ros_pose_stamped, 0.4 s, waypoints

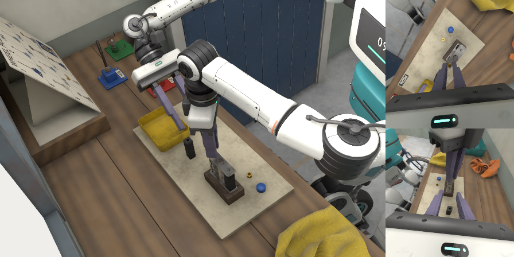R 552 -123 155, -24 75 -62, 95 30 0, 40. L 524 -32 137, 0 0 -100, 43 90 0, 17. Camera 635 570 876, -8 -67 -73, -95 27 -14
right_pose: {position: {x: 0.5523, y: -0.1228, z: 0.1547}, orientation: {x: -0.531, y: -0.726, z: -0.259, w: 0.352}}
right_gripper: {position: 0.0401}
left_pose: {position: {x: 0.5239, y: -0.0323, z: 0.1372}, orientation: {x: -0.223, y: -0.975, z: 0.001, w: 0.000}}
left_gripper: {position: 0.0166}

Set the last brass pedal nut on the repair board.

right_pose: {position: {x: 0.5525, y: -0.1220, z: 0.1548}, orientation: {x: -0.531, y: -0.726, z: -0.258, w: 0.352}}
left_pose: {position: {x: 0.5237, y: -0.0325, z: 0.1318}, orientation: {x: -0.357, y: -0.934, z: 0.001, w: 0.000}}
